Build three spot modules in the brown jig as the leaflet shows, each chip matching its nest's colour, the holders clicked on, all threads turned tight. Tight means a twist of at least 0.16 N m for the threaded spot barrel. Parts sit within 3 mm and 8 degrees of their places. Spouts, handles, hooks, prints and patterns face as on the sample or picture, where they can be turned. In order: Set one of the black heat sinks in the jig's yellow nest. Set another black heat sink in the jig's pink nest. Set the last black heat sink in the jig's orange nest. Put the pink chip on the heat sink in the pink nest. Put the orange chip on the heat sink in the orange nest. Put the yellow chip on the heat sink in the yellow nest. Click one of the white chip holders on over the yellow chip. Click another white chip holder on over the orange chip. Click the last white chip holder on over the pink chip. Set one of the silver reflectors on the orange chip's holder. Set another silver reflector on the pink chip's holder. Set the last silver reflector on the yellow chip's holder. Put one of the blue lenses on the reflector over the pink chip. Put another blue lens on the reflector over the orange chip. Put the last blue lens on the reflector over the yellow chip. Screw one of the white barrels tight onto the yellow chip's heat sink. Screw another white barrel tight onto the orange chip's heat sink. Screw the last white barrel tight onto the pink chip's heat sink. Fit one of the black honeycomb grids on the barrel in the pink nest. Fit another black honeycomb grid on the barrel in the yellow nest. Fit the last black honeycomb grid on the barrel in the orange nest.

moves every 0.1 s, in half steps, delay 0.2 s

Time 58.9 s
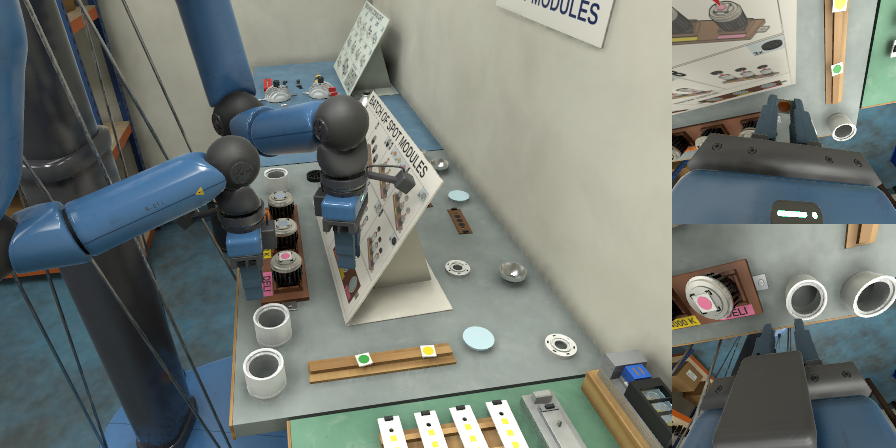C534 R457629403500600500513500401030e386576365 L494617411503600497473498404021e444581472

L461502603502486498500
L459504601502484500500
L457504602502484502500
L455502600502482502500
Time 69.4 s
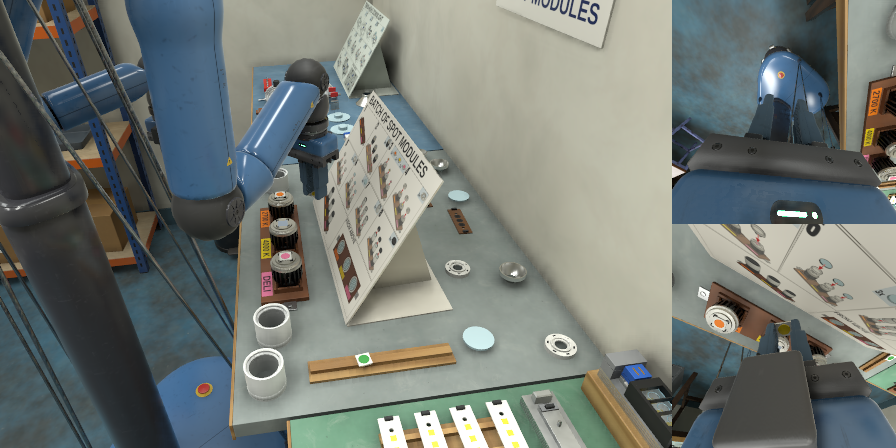C534 R479620467500600500580500440021e449583396 L398624500500600500596500471030e339568447

B498498538
B499498529
B499499520
B499499511
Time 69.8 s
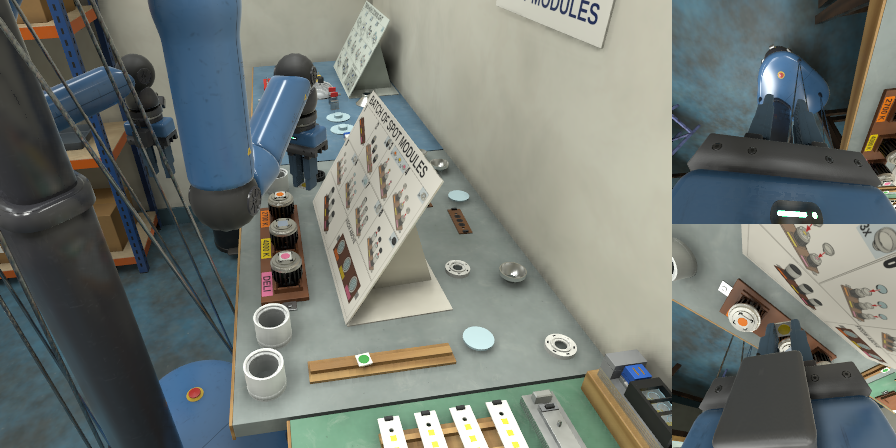C534 R474620475500600500587500451021e453583401 L389624498500600500599500483030e337568438

hold
hold
hold
hold
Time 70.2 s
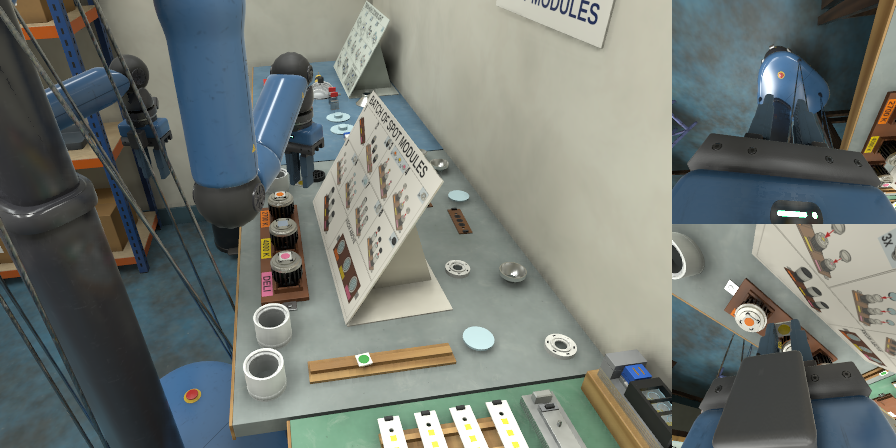C534 R473620476500600500588500452021e454583401 L388624498500600500599500485030e337568436

R497498494500494500500
R494498487500488500500
R490496477500482500500
R487496471500476500500
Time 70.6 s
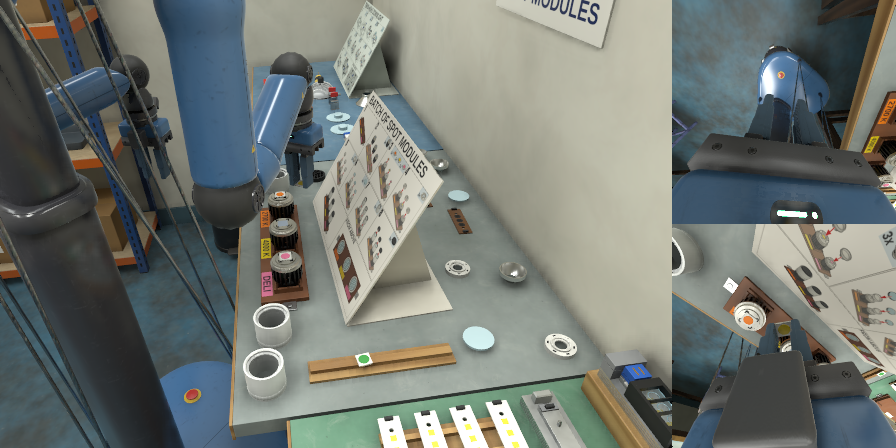C534 R472620475500600500590500456021e453582400 L388624498500600500599500485030e337568436

R483496464500470500500
R481496458499464501500
R478496452499460501500
R476498449500458500500
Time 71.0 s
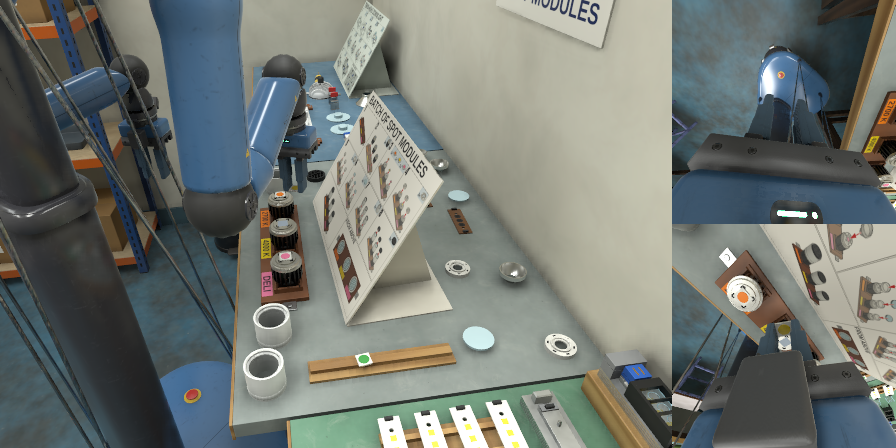C534 R469619467500600500597500478021e452581391 L388624498500600500599500485030e337568436

R480506456500462500500
R485514465500470500500
R489518475499480501500
R492520483500486500500
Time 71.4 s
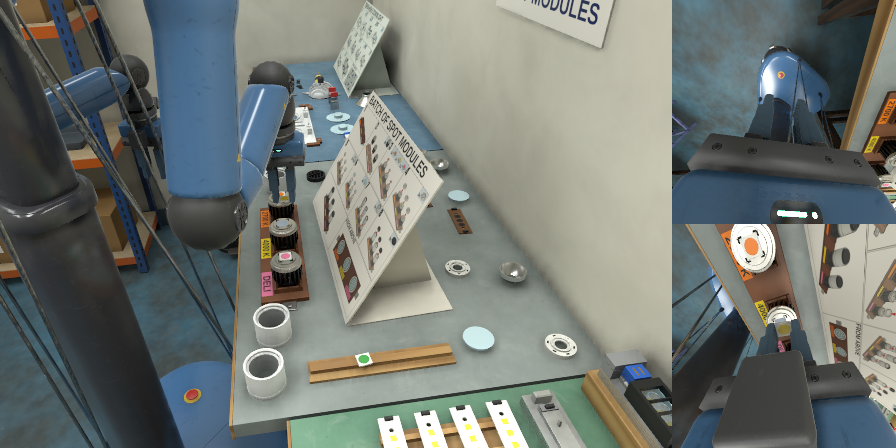C534 R464621457500600500600500506021e451578380 L388624498500600500599500485030e337568436

R496520490500492500500
R499514496
R500508500500500500500
hold
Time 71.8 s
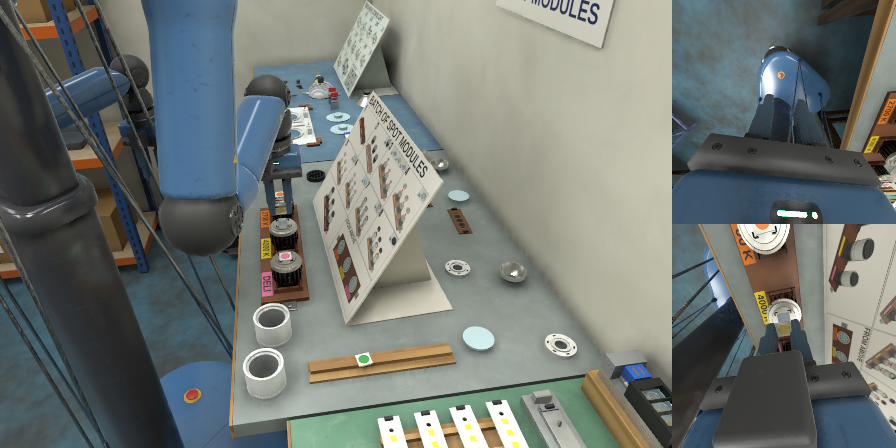C534 R463625455500600500599500513021e450576377 L388624498500600500599500485030e337568436

hold
R500500500
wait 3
R500508500
R499516501
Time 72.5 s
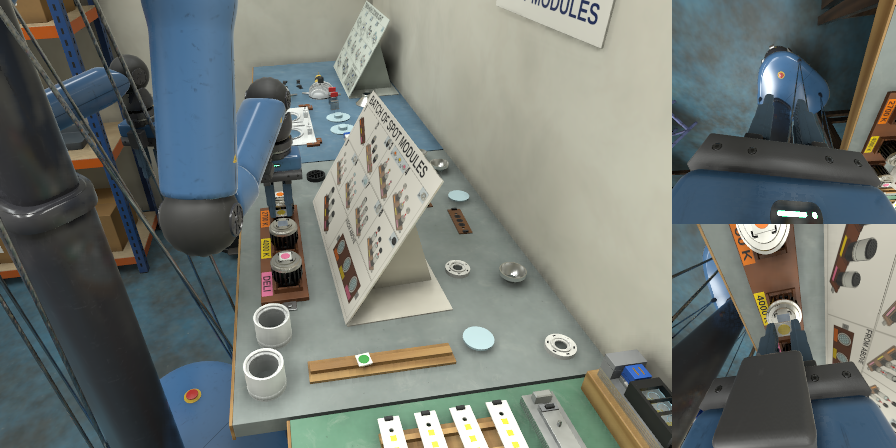C534 R463625455500600500599500513021e450576377 L388624498500600500599500485030e337568436

R499520501
R500522500
R501518499
R500510500
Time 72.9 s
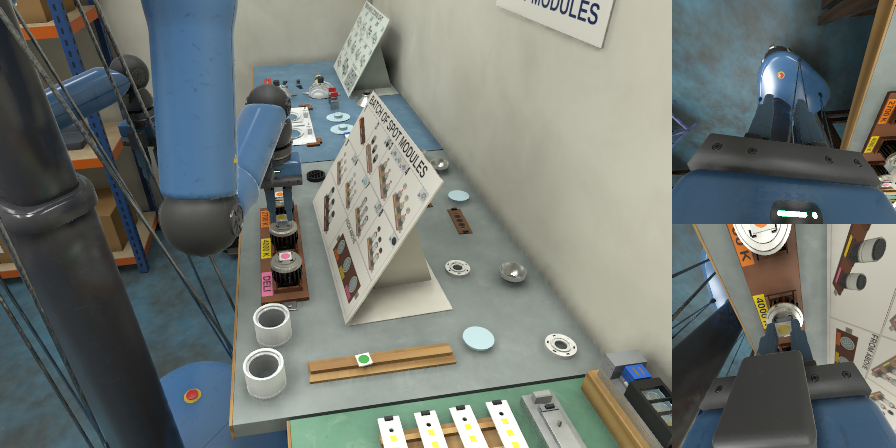C534 R463629455500600500599500513021e450576376 L388624498500600500599500485030e337568436

R500504500
hold
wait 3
R500500500500502500510
R500500500500502500509
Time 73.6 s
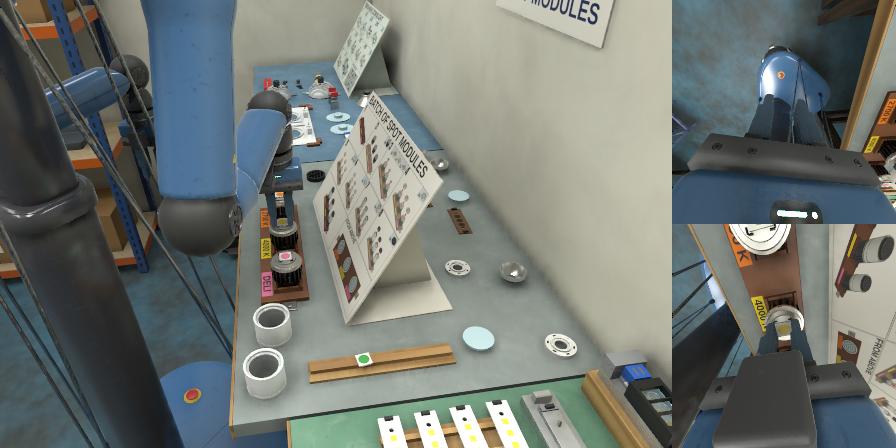C534 R463631455500600500599500513021e450576376 L388624498500600500599500485030e337568436

hold
hold
hold
hold
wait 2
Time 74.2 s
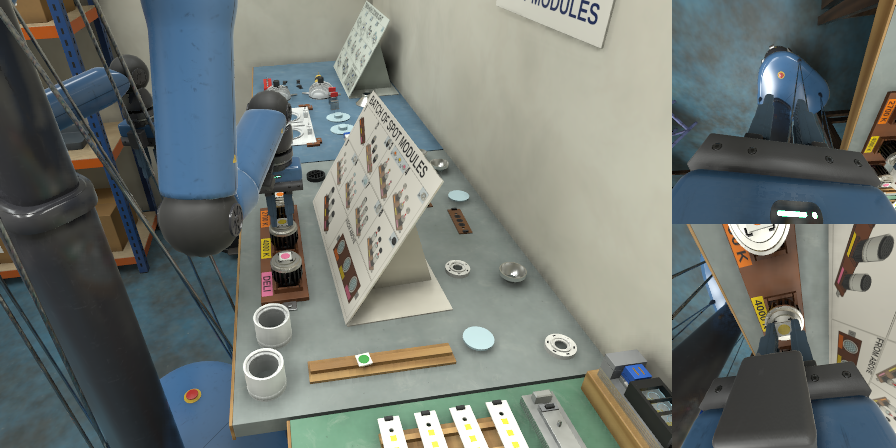C534 R463631455500600500599500512023e450576376 L388624498500600500599500485030e337568436

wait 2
R500496500
R500490500
R500480500
R500470500
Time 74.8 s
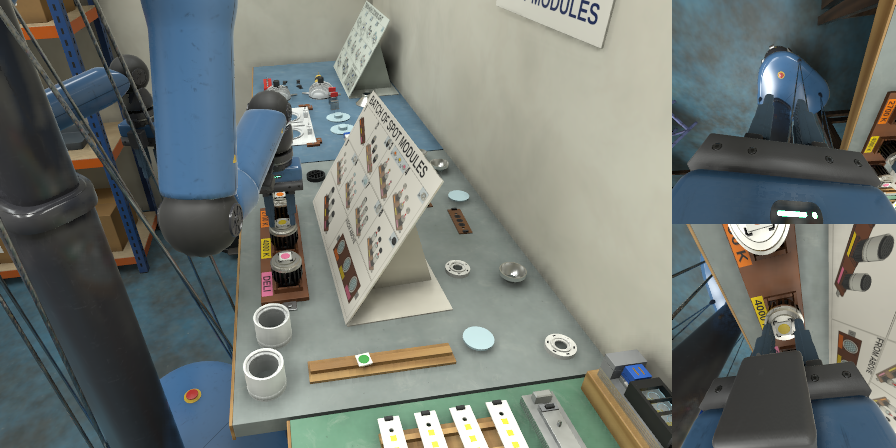C534 R463630455500600500599500512030e450576376 L388624498500600500599500485030e337568436

R500470500
R500478500
R500488500
hold
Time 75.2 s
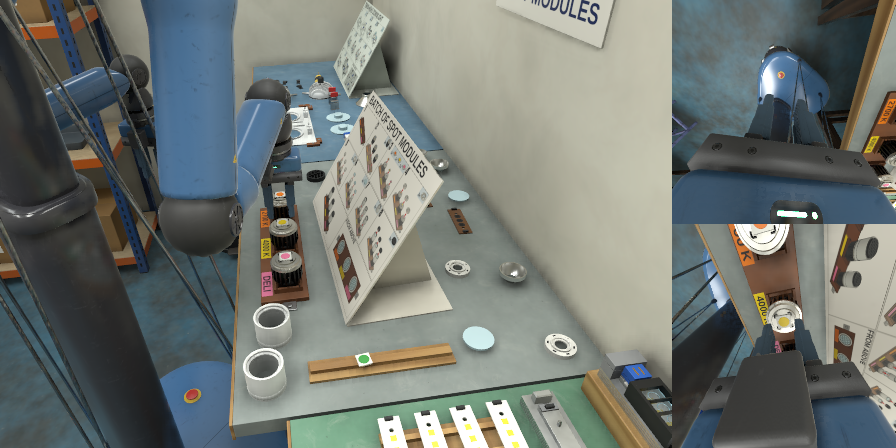C534 R463625455500600500599500512030e450576377 L388624498500600500599500485030e337568436

hold
R500498500 L500498500
R499490501e501492501 L500490500e500490500
R500474503e501476501 L500476500e500474500
R500460500e501462501 L500460500e500462500
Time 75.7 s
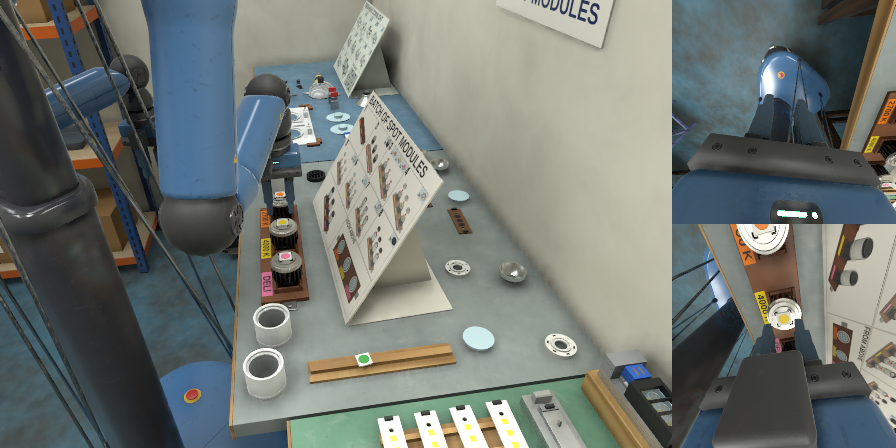C534 R463623455500600500599500512030e451576377 L388623498500600500599500485030e337567436

R501452499e501460501 L500450500e500458500
R500452500e501460501 L500450500e500460500
R500456500e501460501 L500456500e500460500
R500458500e500460500 L500460500e500460500
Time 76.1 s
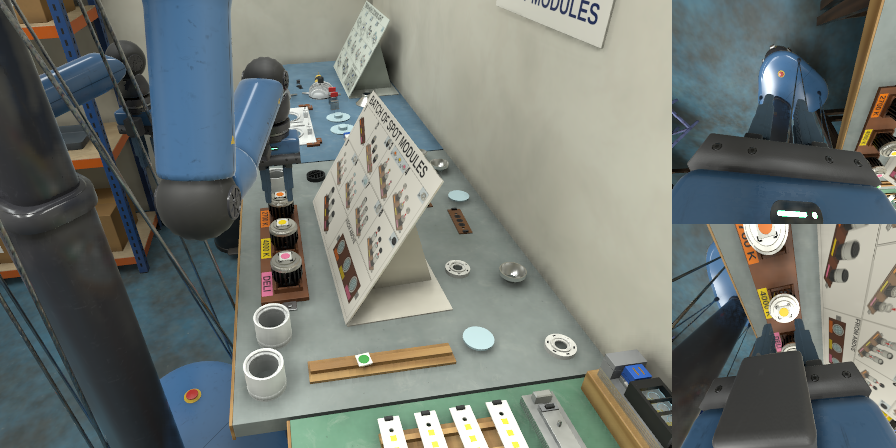C534 R463614455500600500599500512030e451567377 L388614498500600500599500485030e337559436

R500464500e500460500 L500464500e500460500
R500476500e500462497 L500476500e500462500
hold
hold
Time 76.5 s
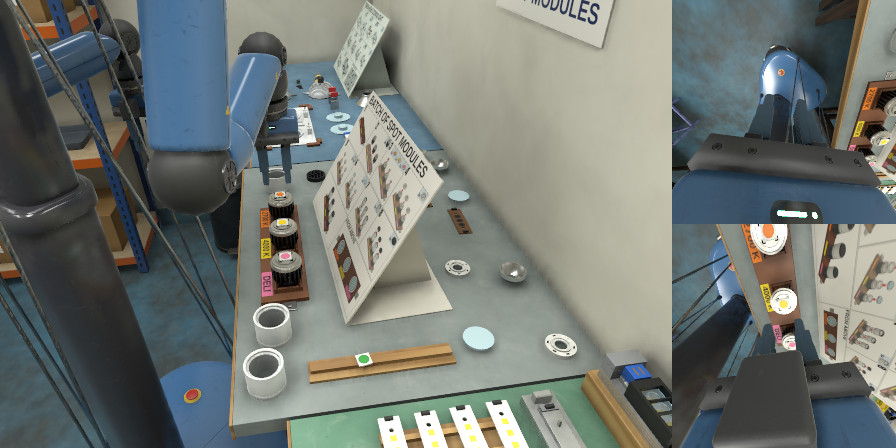C534 R463605455500600500599500512030e450558377 L388605498500600500599500485030e337550436

hold
hold
hold
R504488499500502500532
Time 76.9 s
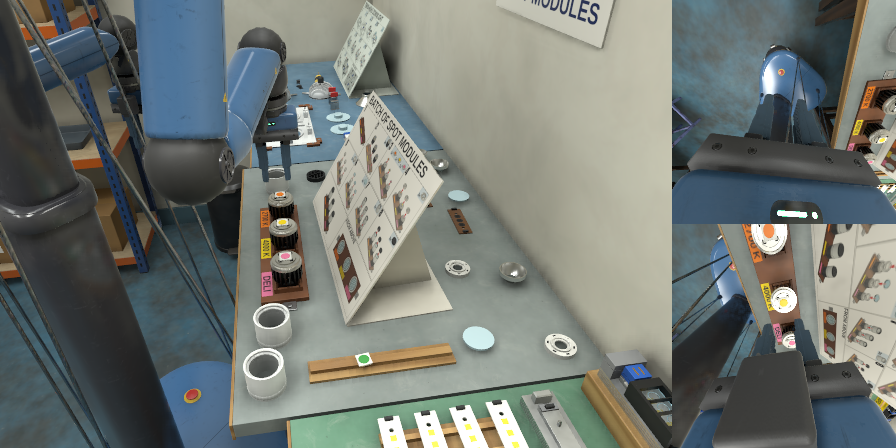C534 R463605455500600500599500512030e450558377 L388605498500600500599500485030e337549436

R513474499500506497500
R535460500503520494500
R561452499505534490500
R580450496506542489500 L500500500
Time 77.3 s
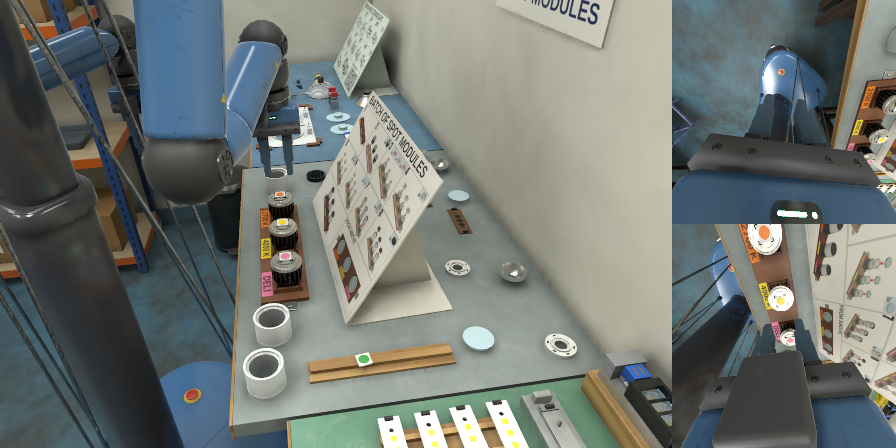C534 R467600455502600501600498505030e449558378 L388605498500600500599500485030e337549436

R589452495509548489500
R595454495512552486500
R598456495513552488500
R596460496515552489500
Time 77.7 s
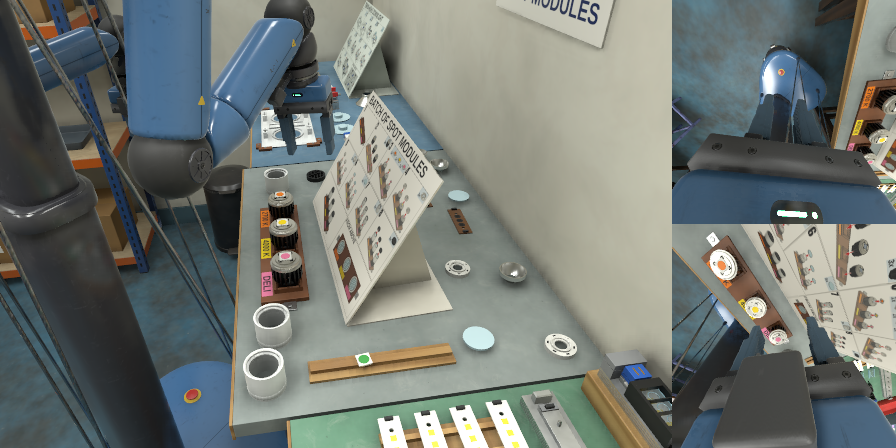C534 R486589454511599506595491469062e442560386 L388605498500600500599500485030e337549436

R595462495518552490500
R595464495519552491500
R595468495519552494500
R598474492518550500500
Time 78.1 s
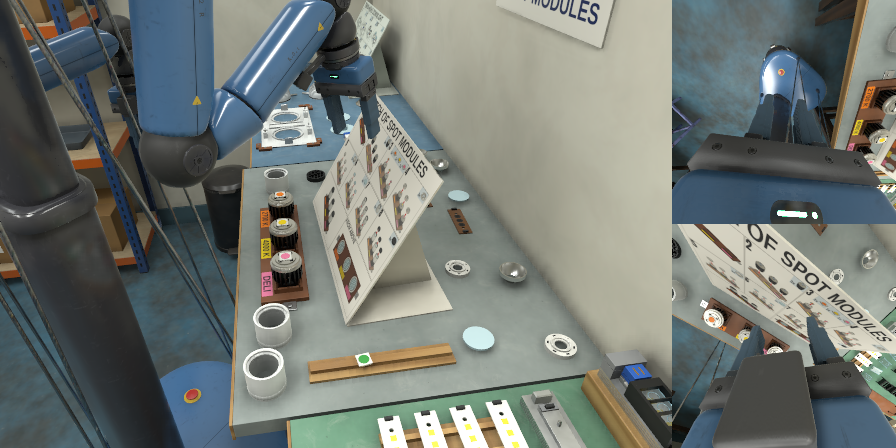C534 R507581453521597512575492434062e443563399 L388605498500600500599500485030e337549436

R598484489518548502500
R596508486512544508500
R587534483505534514500
R575558481495522521500
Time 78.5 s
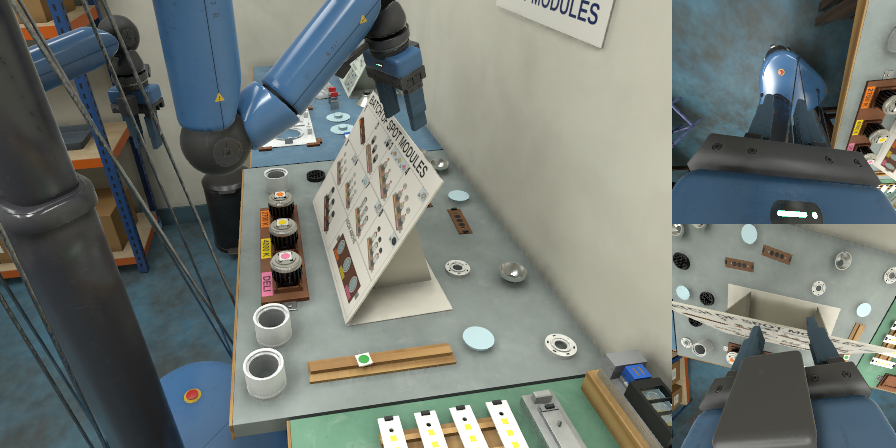C534 R528578451524596516546504411062e454565410 L388605498500600500599500485030e337549436

R559576479487512525500
R546584480483504526500
R538586479482498527500
R529584479481494530500
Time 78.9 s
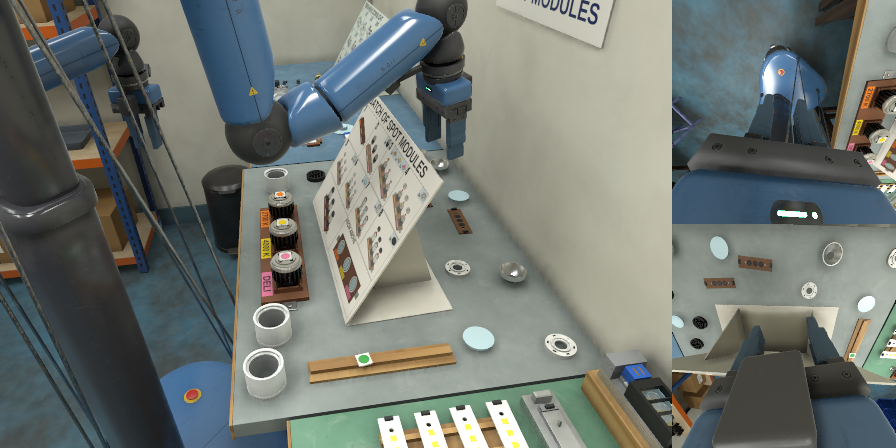C534 R543594446507600507535504406062e468564416 L388605498500600500599500485030e337549436

R524582479481492530500
R520582477483492529500
R514586477484492530500
R507588472486492529500
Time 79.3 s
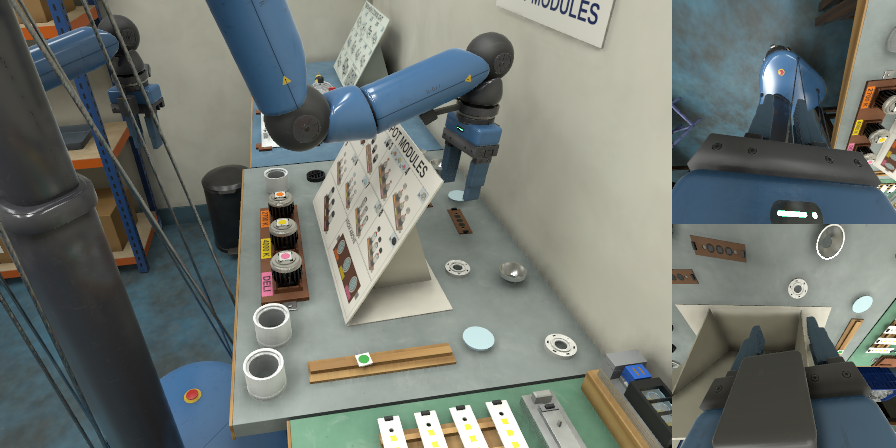C534 R548613441484598493539500408062e482560420 L388605498500600500599500485030e337549436

R501586472487492525500
R496578474491494519500
R493566480494496514500
R494548487497498508500
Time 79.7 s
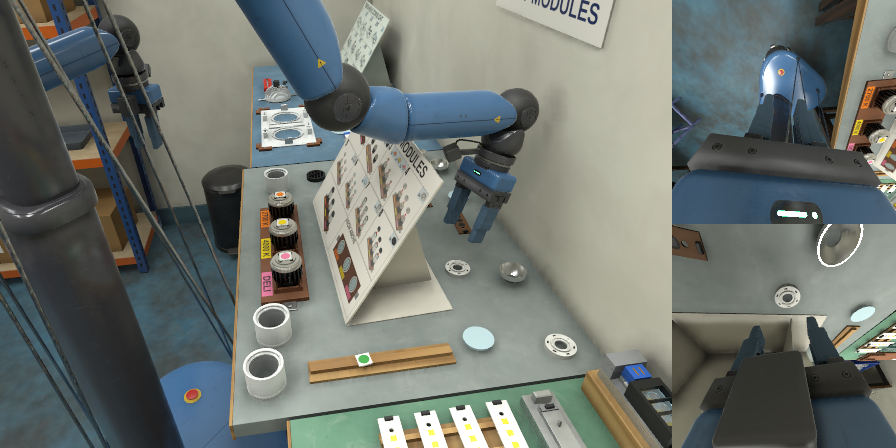C534 R549632435465592482544500410062e497554423 L388605498500600500599500485030e337549436

R497530494498498504500
R499514499
hold
hold
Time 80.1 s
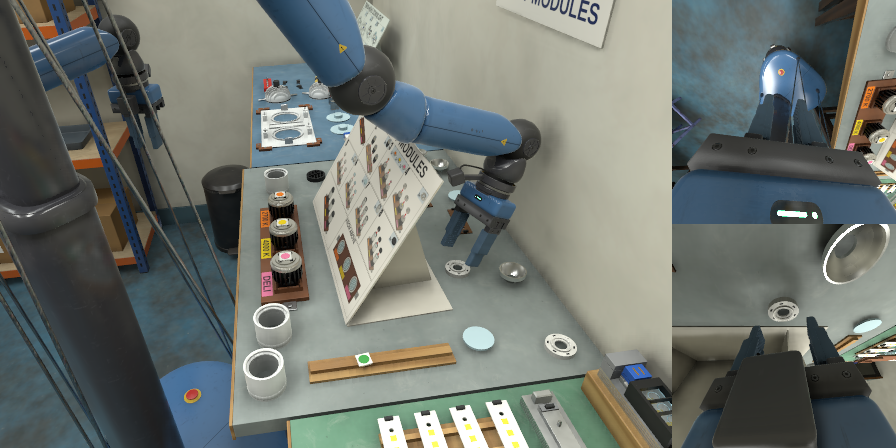C534 R549639434461590480546500411062e503550425 L388605498500600500599500485030e337549436

hold
hold
R501508499 L503488503500500500511
R500516497 L508480506
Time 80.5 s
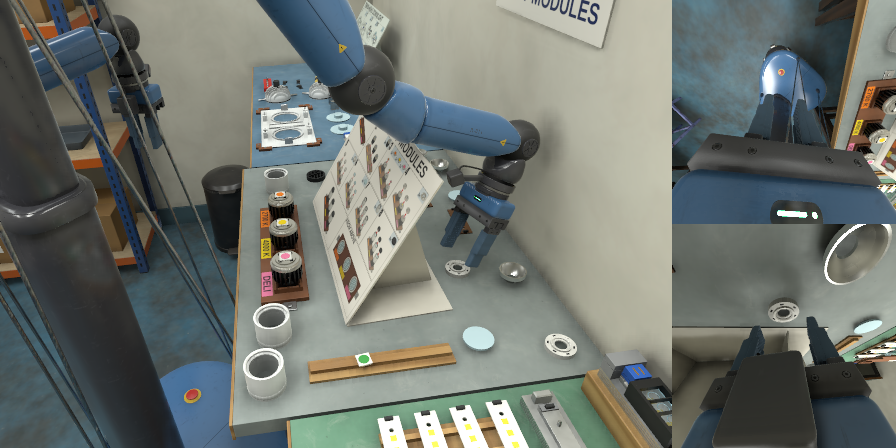C534 R549639434461590480546500411062e503551425 L388605498500600500599500485030e337549436

R500524497500500497500 L527486518
R500530500 L548500535
R501524501500500500500 L563518546
R501514501500500500476 L572532553
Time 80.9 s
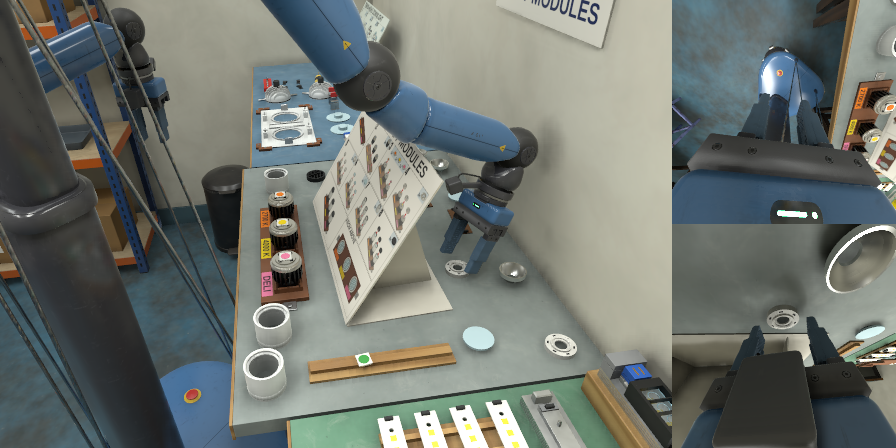C534 R548644433463591480546500411062e506548426 L394603502500600500599500485041e340554443

R501506501 L577538555
L575540553
R499500499 L574542552
L572544550
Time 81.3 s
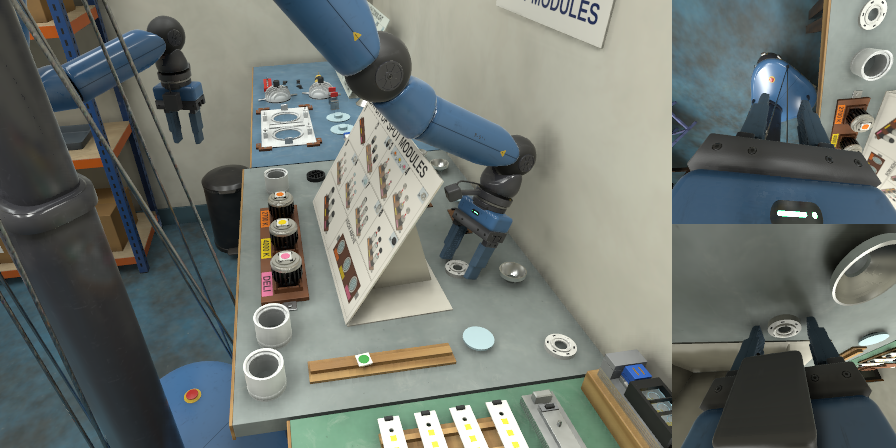C534 R549646434463591480546499411062e508546426 L410611514499600500599501485041e353562459

L571544552
L571546552
L571546552
R500498500500500500492 L571548552
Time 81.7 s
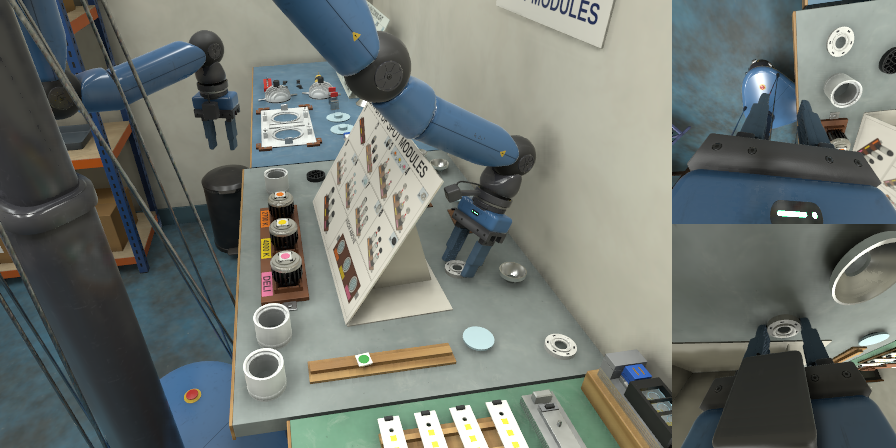C534 R549646433463591480546500411046e508547426 L426621525499600500599501485041e367565473

R500486500 L570550550
R501470501 L564550544
R503450506500502497500 L551546535
R502434511502504493500 L534542526
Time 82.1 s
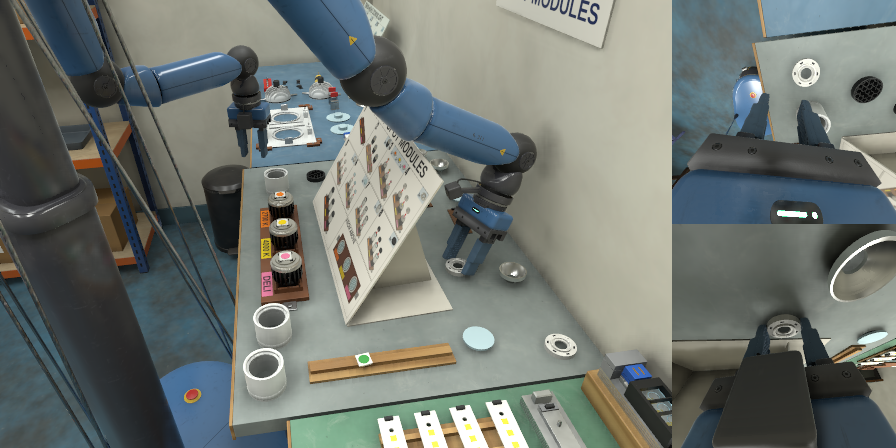C534 R549643434463591480546500411046e505549425 L442633536499600500599501485041e382563485

R503422519503508489500 L520536517
R506412527507512483500 L511526509
R504406531508514476500 L504516502
R497404532513516472500 L500506500
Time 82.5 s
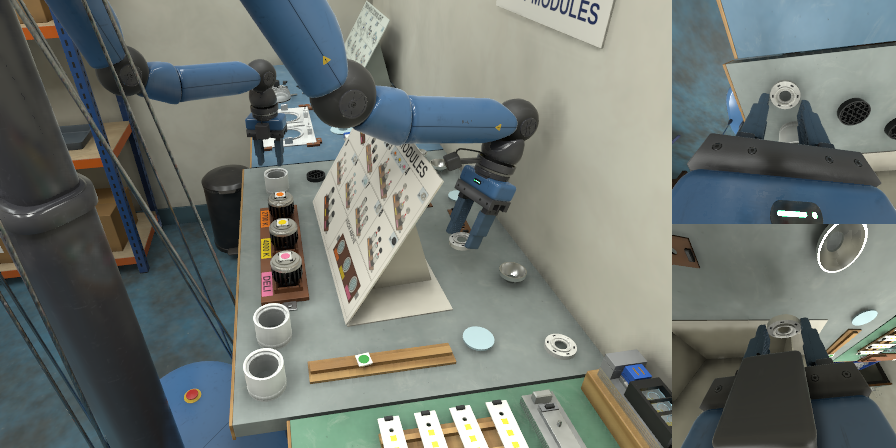C534 R550626438471594485540498408046e493556423 L448641541499600500599501485041e389561491

R488404532516518470500
R480408529517518468500 L499500499
R475412526519518470500
R468414524520520471500
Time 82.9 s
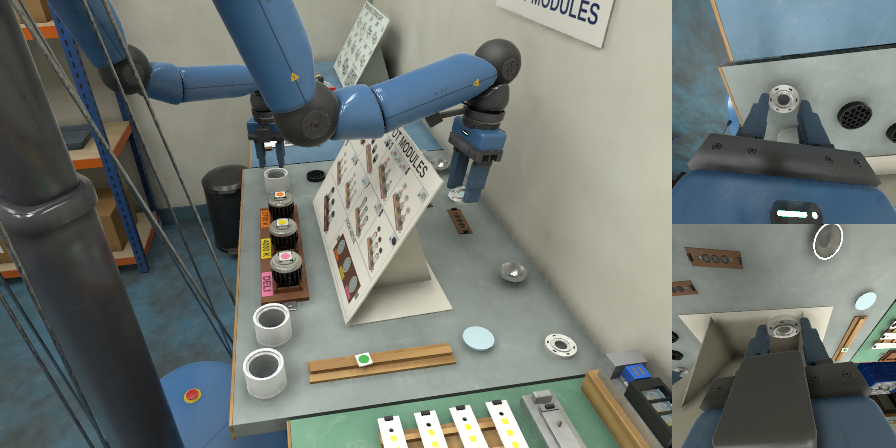C534 R548606444492600498528500404046e478561419 L448642541500600500599500485041e389561491

R462416521521522473500
R455414522524522476500
R445414523524522479500
R435422524523522484500
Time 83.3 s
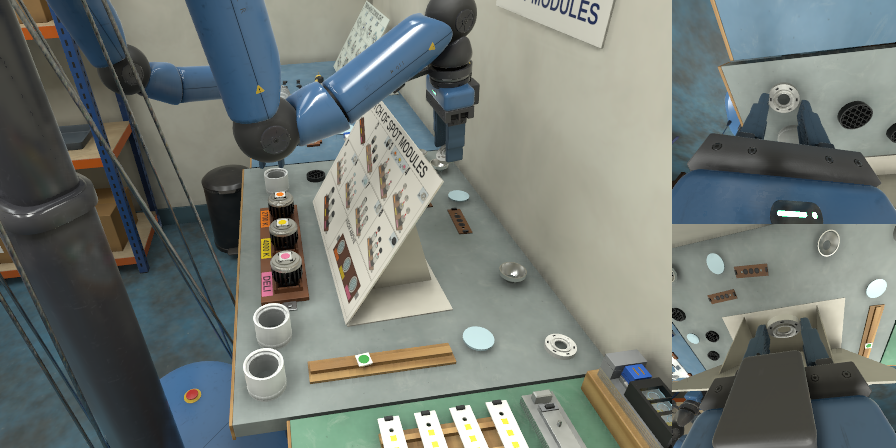C534 R540586449514598514513512402046e465564414 L448642540500600500599500485041e389561491

R422444522522522494500
R410478517515522505500
R406512512511518515500
R405540508504514523500
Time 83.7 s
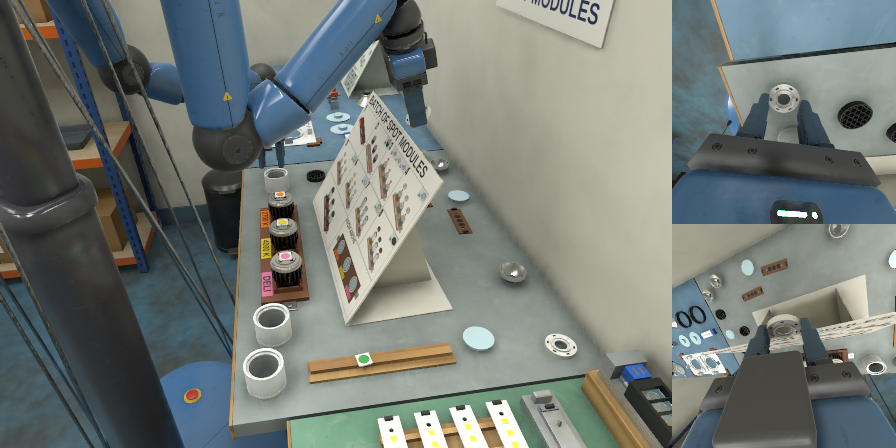C534 R523575453523594524498525403046e451564408 L448642540500600500599500485041e389561491

R405560505501512528500
R408568502498510531500
R412572501496508531500
R415572501494508532500
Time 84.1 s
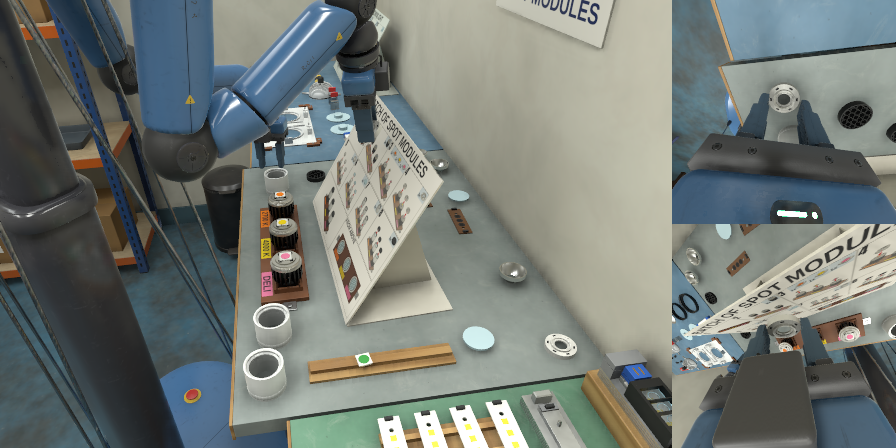C534 R502586454507597524483524405046e438562398 L448642540500600500599500485041e389561491

R418574501493508534500
R419576500493508534500
R419576500494506532500
R422576500494506532500
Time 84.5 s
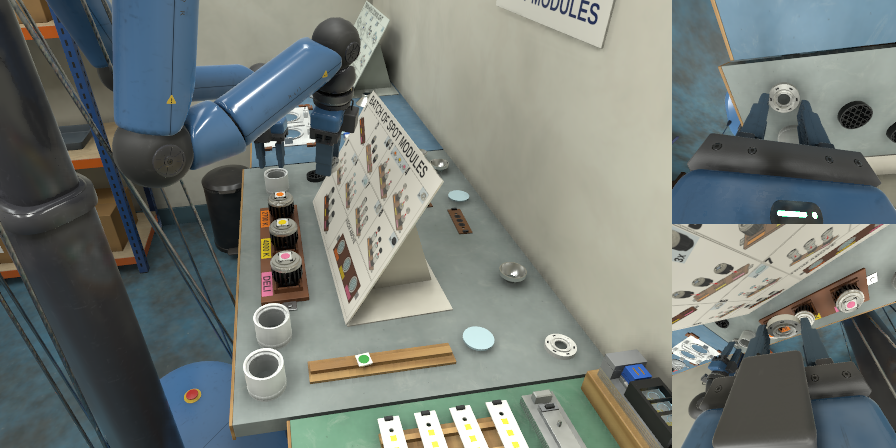C534 R483603455484597518472513405046e434560391 L448642540500600500599500485041e389561491

R432572499494506529500
R448564499495504524500
R465552500495502515500
R480536502498502507500
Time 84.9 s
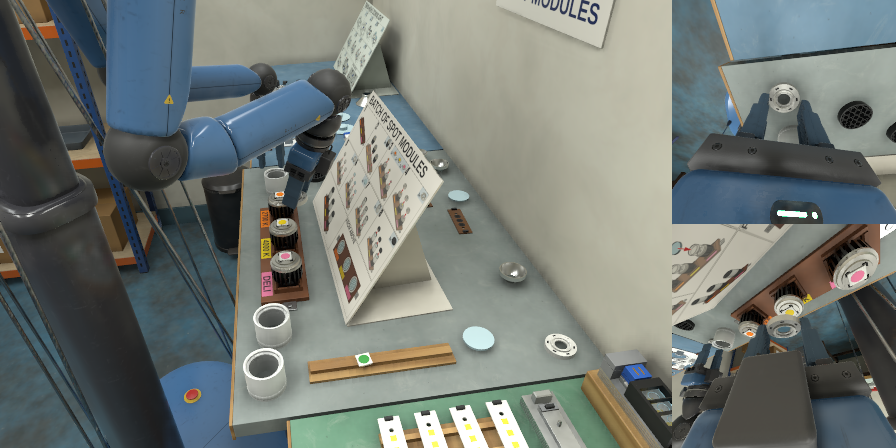C534 R468620455463592515467502406046e434559388 L448642540500600500599500485041e389561491

R493522501
R499508499501500501500
hold
hold
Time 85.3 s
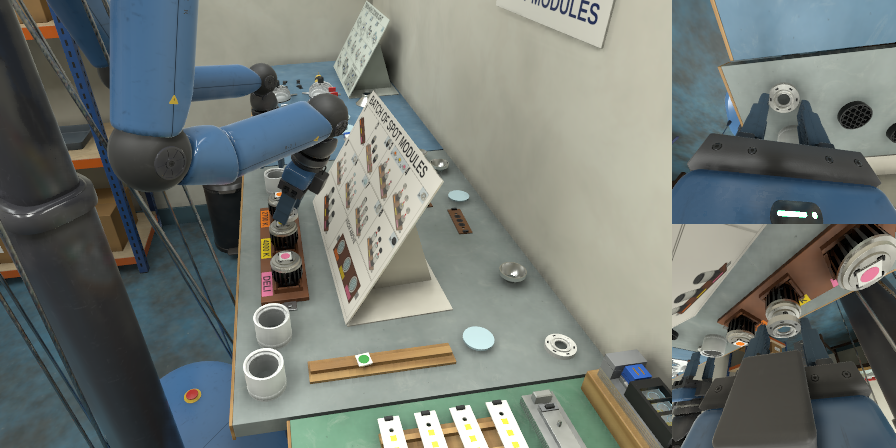C534 R465625455460591515466500406046e435559388 L448642540500600500599500485041e389561491

hold
R500500500
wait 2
R491504502
R486512505
R487518504
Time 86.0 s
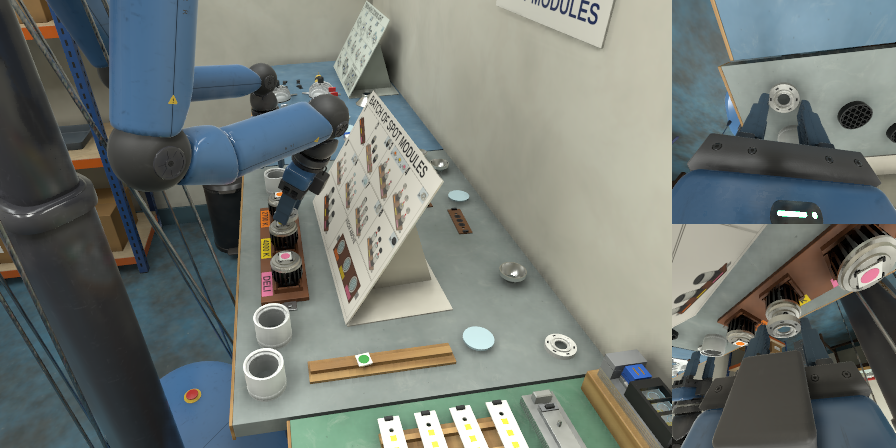C534 R465626455460591515466500406046e435559388 L448642540500600500599500485041e389561491

R494520503
R499516501
R500512500
R500508500
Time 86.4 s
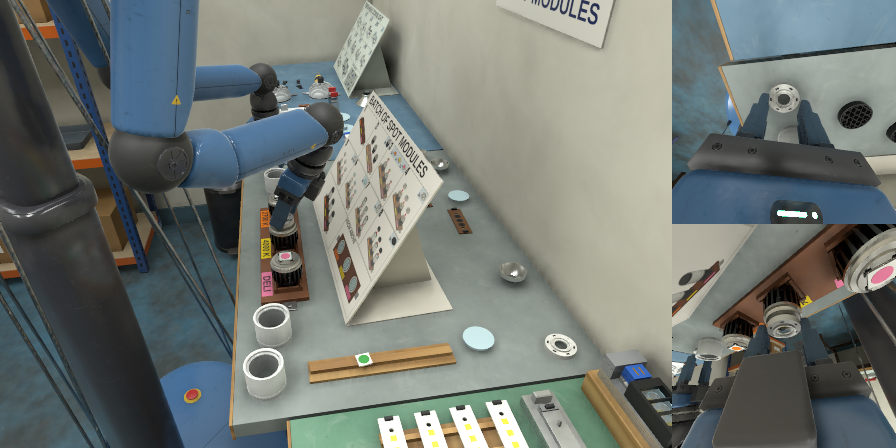C534 R463630456460590515466500406046e436559387 L448642540500600500599500485041e389561491

hold
hold
hold
R500504500499498499516
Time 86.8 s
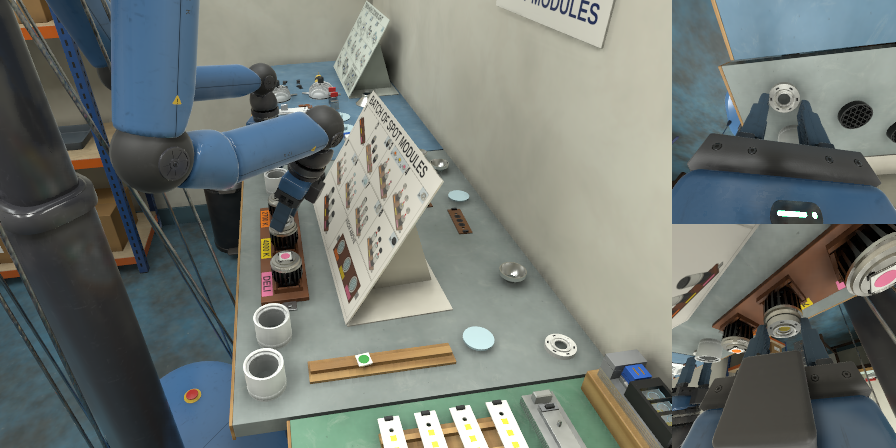C534 R463630456460590515466500406046e436559388 L448642540500600500599500485041e389561491

hold
R500504500500500500500
hold
hold
hold
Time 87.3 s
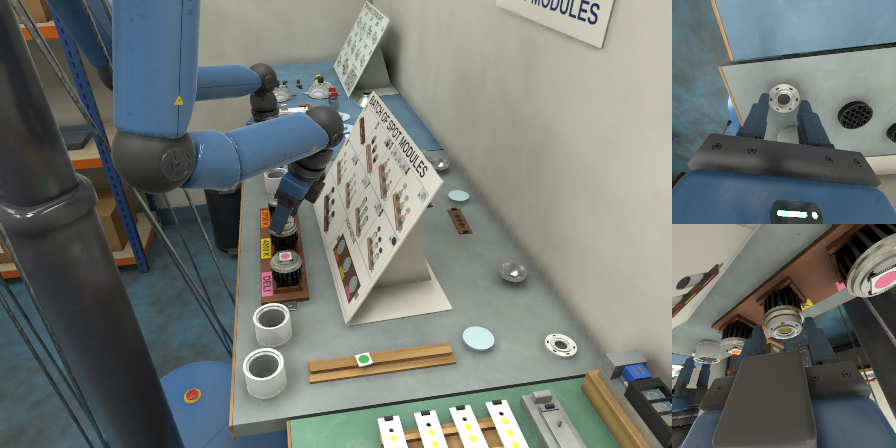C534 R463631456460591514466500406062e437559388 L448642540500600500599500485041e389561491

R499498499499500496500
R500498500498500491500
R500498500495500486500
R500498500491500478500
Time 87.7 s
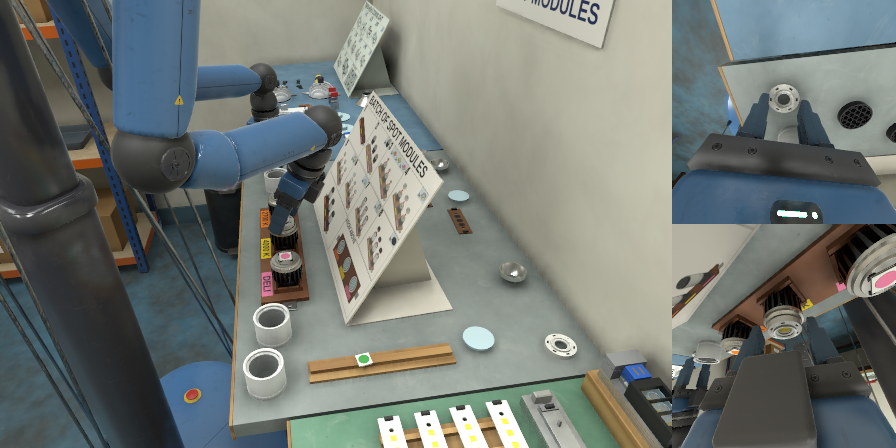C534 R463631456463592513466500406062e437559386 L448642540500600500599500485041e389561491

R501496499489500473500
R501496499489500470500
R501496499490500471500
R501494501491500473500
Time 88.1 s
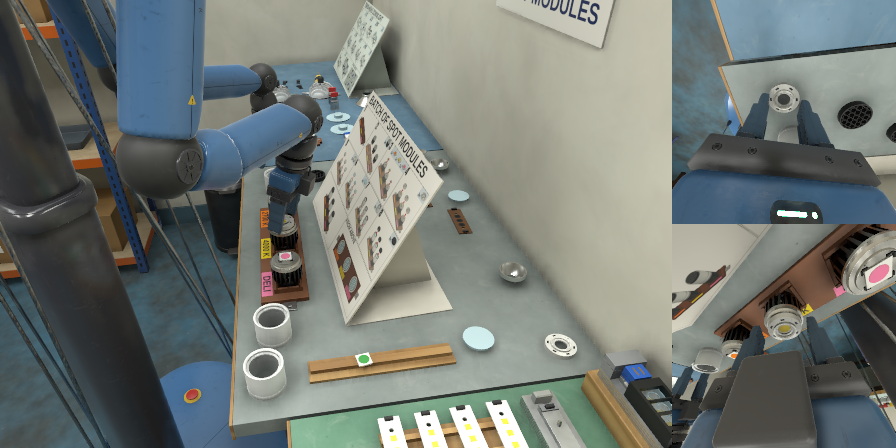C534 R463630455482598506466499406062e443558380 L448642540500600500599500485041e389561491

R501496501493500477500
R500496500495500486500
R500498500498500491500
hold
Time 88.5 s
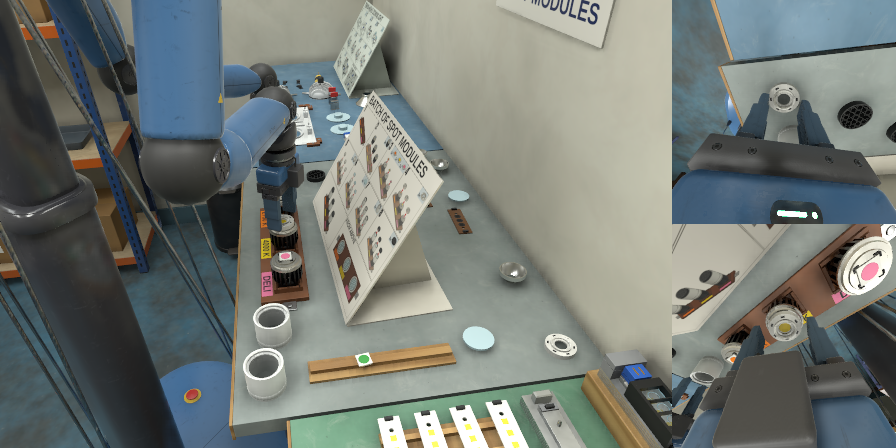C534 R463629456498600500466500406062e450558378 L448642540500600500599500485041e389561491

hold
hold
R500498500500500500479
hold
hold
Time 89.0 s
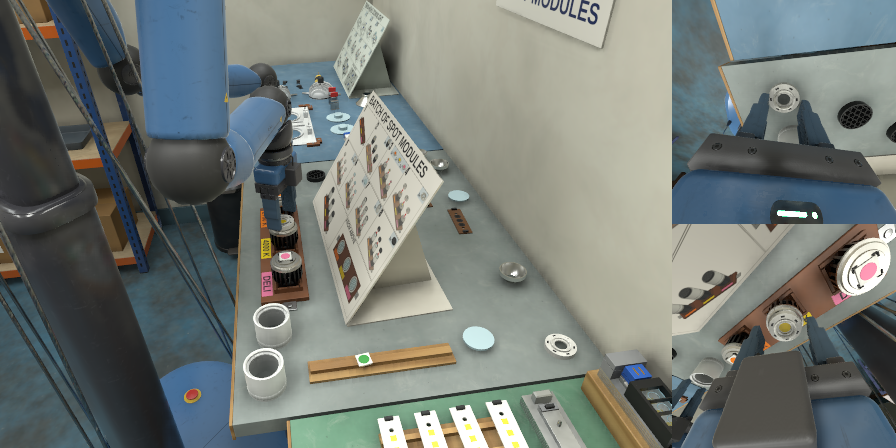C534 R463629456500600500466500406062e451558378 L448642540500600500599500485041e389561491

hold
hold
hold
hold
